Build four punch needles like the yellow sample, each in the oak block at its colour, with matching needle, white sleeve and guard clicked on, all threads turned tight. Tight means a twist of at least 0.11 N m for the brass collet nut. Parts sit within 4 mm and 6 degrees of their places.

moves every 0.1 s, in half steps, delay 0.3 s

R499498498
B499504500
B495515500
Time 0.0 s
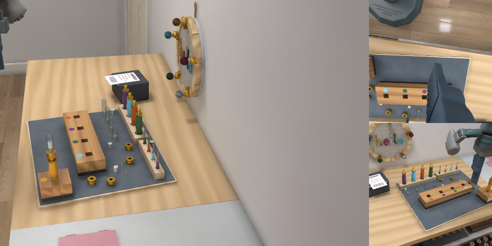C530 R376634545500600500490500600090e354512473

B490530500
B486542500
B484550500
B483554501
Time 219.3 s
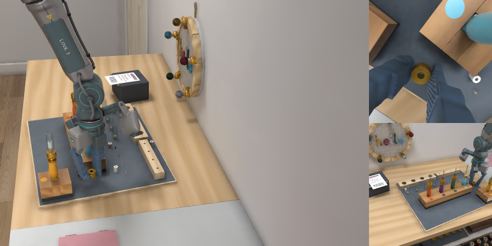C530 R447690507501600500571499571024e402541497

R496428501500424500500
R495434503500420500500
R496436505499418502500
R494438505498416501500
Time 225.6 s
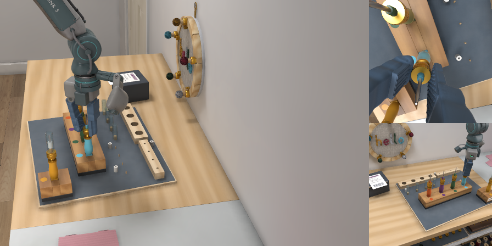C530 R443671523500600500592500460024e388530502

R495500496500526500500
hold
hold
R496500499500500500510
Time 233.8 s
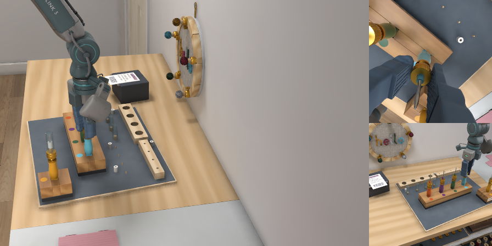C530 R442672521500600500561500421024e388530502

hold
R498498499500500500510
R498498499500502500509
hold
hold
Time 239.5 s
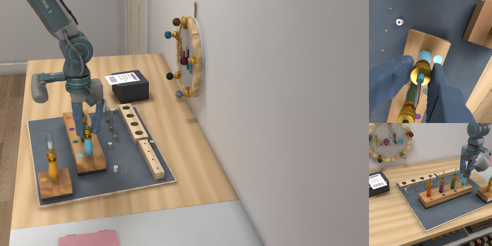C530 R437672524500600500401500485024e386529503

R504498507501614498500
R507498506501614498500
R507498504501612498500
R508498500501612498500
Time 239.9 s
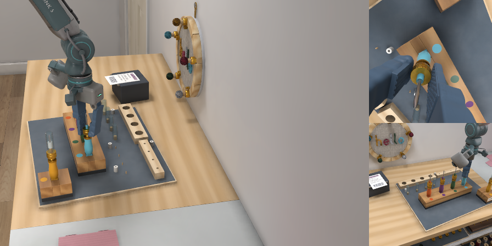C530 R438672526500600500417500556024e387530504

R509498498501614498500
R509498496501614498500
R508498494500614500500
R509498492500612500500
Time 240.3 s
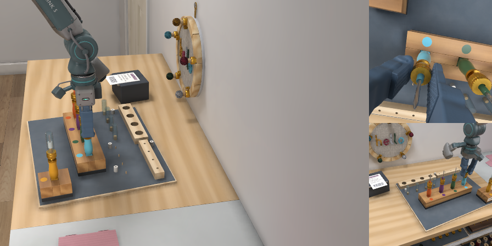C530 R440672527500600500498500600024e388531505

R507498490500612500500
R503498488501614498500
R501498488501614498500
R500498487500614500500
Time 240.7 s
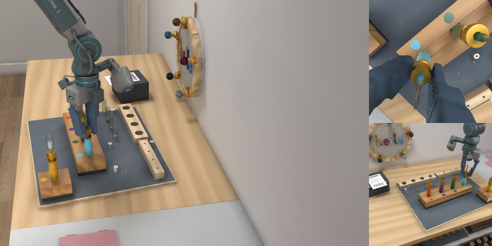C530 R442672526500600500573500568024e389531504

R498498487499612502500
R495498488499612502500
R493498490500610500500
R491498489500602500500
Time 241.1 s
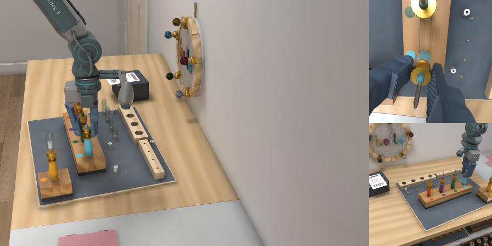C530 R443672523500600500600500500024e389531503

R492498491499578502500
R495498496499552502500
R496498499500526500500
hold
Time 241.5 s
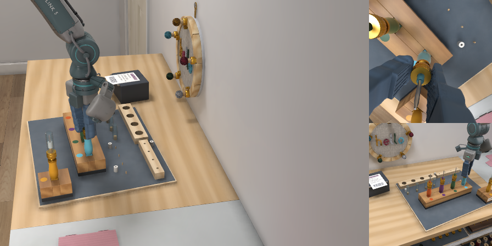C530 R442672521500600500567500426024e389530502

hold
hold
R498498499500500500510
R498498499500500500509
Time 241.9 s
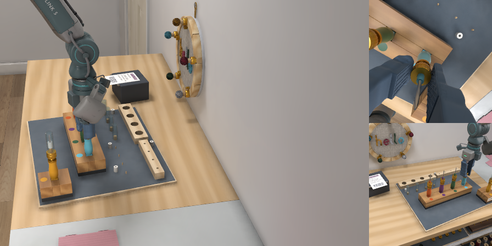C530 R441672521500600499559500419024e388530502

hold
hold
hold
hold
R501496496502490501500
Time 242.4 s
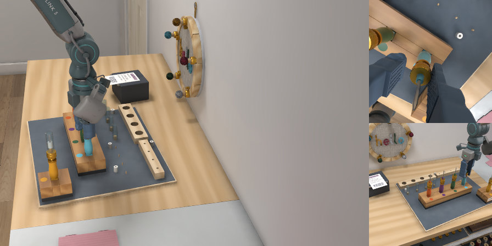C530 R441672521500600499559500419033e388530502

R506496495500472500500
R509498498500444500500
R507498506500414500500
R505498512500396500500
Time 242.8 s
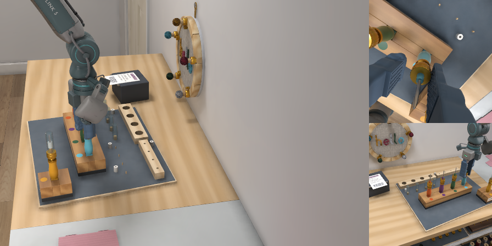C530 R442672521500600500566500425033e389531502

R504498516500388500500
R500498515500386500500
R496498513501386498500
R494496513501388498500
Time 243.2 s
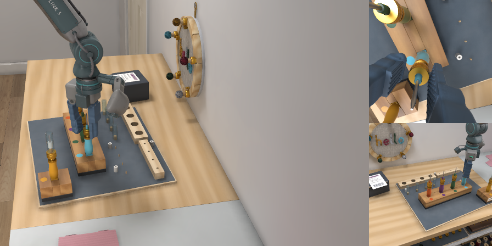C530 R444672523499600499599501488033e390532503

R490496512500388500500
R487498509500386500500
R486498506500386500500
R484498504500388500500
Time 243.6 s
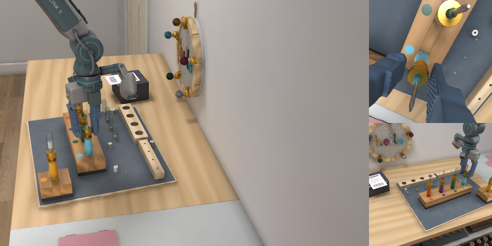C530 R443672526500600499575500566033e389532505

R483498501500388500500
R482498497500388500500
R483496495499386502500
R486496492499386502500
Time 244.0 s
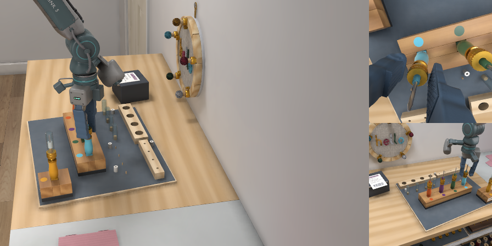C530 R440672528501600500500500600033e387531506

R487498488500388500500
R488498484500388500500
R490498485499386502500
R496498484499386502500
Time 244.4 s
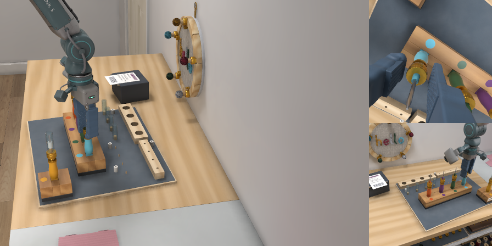C530 R437672526501600500425500566033e386529505

R499498483500388500500
R501496484500388500500
R503496484498386499500
R506498485498386499500
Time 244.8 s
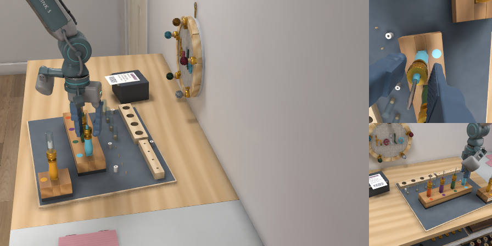C530 R436672523500600500401500487033e386529503

R510498488500388500500
R511498491500390500500
R512498493498392499500
R511498497498408499500
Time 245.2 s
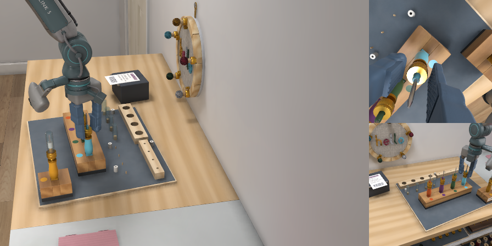C530 R437672521500600500436500423033e386529502

R506498502500434500500
R501498504501464498500
R499496502501486498500
hold
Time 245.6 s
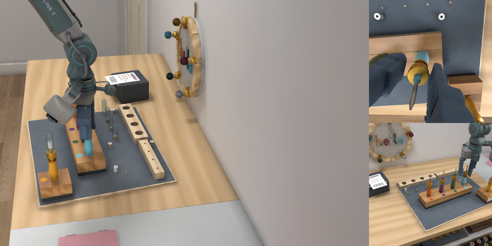C530 R440672520499600500503500400033e388530501

hold
hold
R498498499500500500467
hold
hold
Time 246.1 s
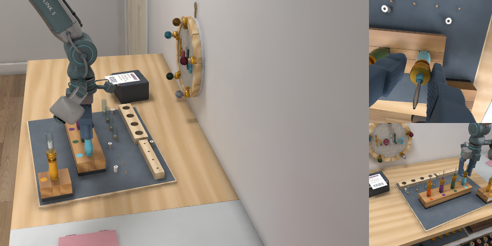C530 R440672520500600500514500401033e388530502

hold
hold
hold
R498498499500510500500
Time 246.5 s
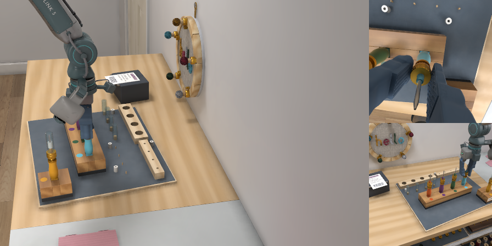C530 R440672521500600500515500401024e388530502

R496498499500528500500
R492498500500556500500
R489498501500586500500
R489498503500604500500
R488498505502612499500
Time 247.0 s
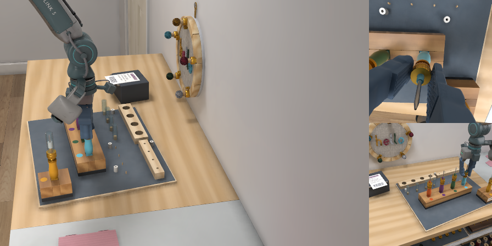C530 R440672521499600500500500400024e388530502

R490498507502614499500
R491498510502614501500
R495498511502612501500
R497498512502612501500
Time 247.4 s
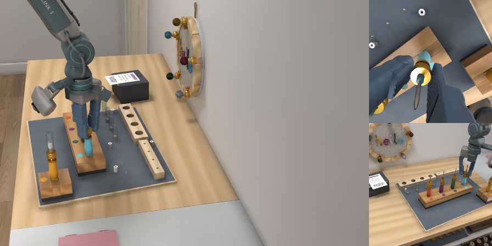C530 R438672522500600500429500429024e387529503

R499498510500614500500
R502498509501614498500
R504498507501614498500
R507498506502614499500
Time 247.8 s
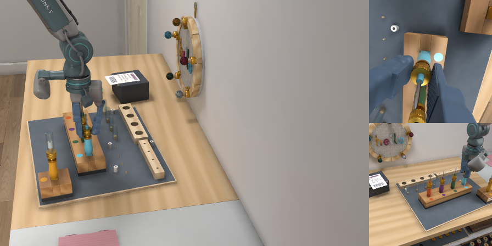C530 R437672524499600500400499506024e387529504

R507498504501612498500
R508498502501612498500
R510498501501614498500
R509498498501614498500
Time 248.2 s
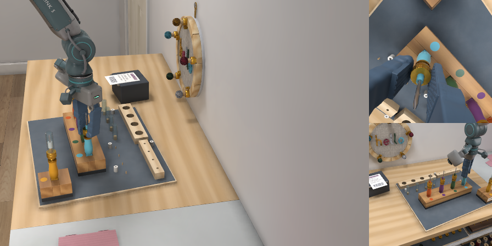C530 R438672526499600500431500572024e387530505

R509498496501612498500
R508498494500612500500
R507498492500614500500
R505498489500614500500
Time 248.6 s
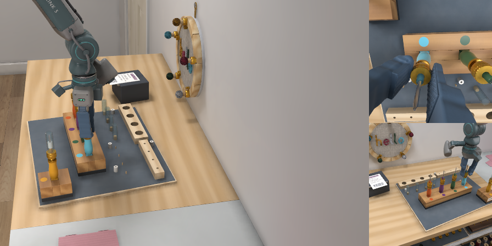C530 R441672527500600500519500598024e388531505

R503498488500614500500
R501498488500614500500
R498498487500612500500
R496498486500612500500
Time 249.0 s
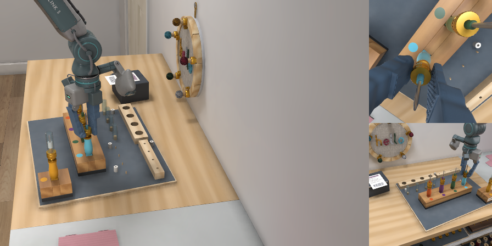C530 R443672525500600500586500551024e389531504

R493498488500612500500
R493498490499608502500
R492498491499592502500
R493498494499564502500
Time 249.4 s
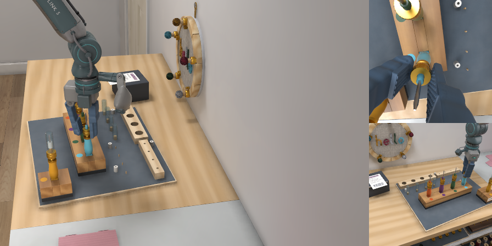C530 R443672523500600500595500469024e389531503

R495498496500536500500
R497498497500516500500
hold
hold
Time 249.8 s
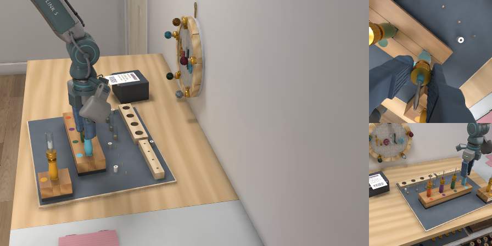C530 R442673521500600500562500421024e389530502

R498498499500498500510
R498498499500498500509
hold
hold
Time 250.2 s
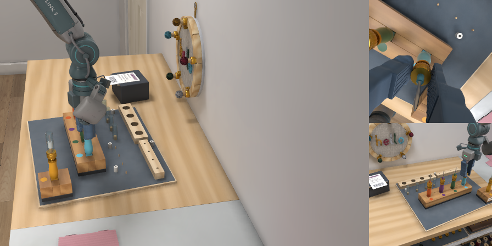C530 R441673521500600500558500419024e389530502

R499498498500498500500
R503498497500482500500
R507498498500462500500
R508504502500432500500
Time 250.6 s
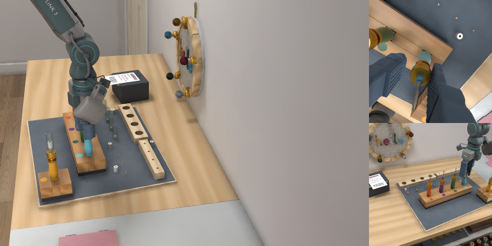C530 R441673521500600500559500419033e389531502

R506508508500406500500
R505512512500394500500
R502510513500390500500
R498508514501390498500
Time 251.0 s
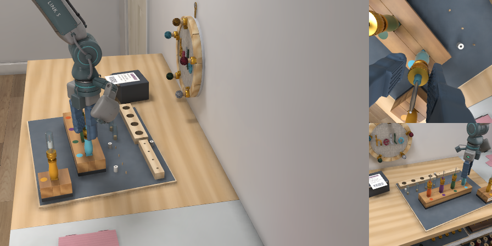C530 R443674522499600500585500447033e390531502

R496502515501390498500
R492498512500390500500
R489498509500390500500
R488498507500390500500
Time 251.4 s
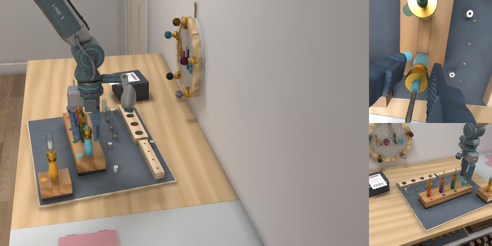C530 R444676525500600499593500536033e391534505

R486498506500390500500
R484498504500388500500
R483498501502388501500
R484496497502390501500
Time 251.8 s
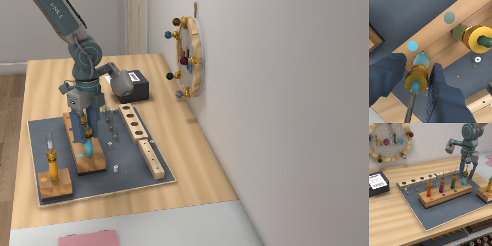C530 R441676527500600499537501593033e390533506

R483496493500390500500
R484496489500390500500
R487498488499390502500
R489498486499390502500
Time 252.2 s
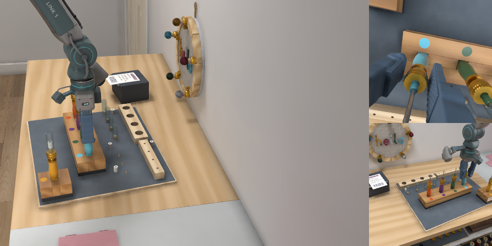C530 R439676528500600500465500594033e389532506

R492498485500390500500
R494498484500390500500
R499498483498390499500
R501498484498390499500
